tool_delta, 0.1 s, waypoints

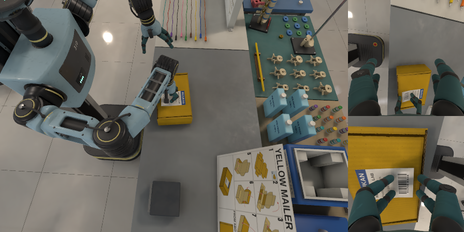R -50 735 411, -10 100 -1, -99 -10 -6, 45, tips 19 -31 130, 19 30 131, -19 30 131, -19 -31 130. L -83 644 638, 18 98 1, 98 -18 6, 112, tips 19 66 131, 19 -67 131, -19 -66 131, -19 66 131. Base. Camera 825, -1 92 40, 100 1 0

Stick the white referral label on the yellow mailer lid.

R502497506501500500497t500502500i500494499m500493499r500505500 L500500501499500500500i500500500m500500500r500500500 B500500500
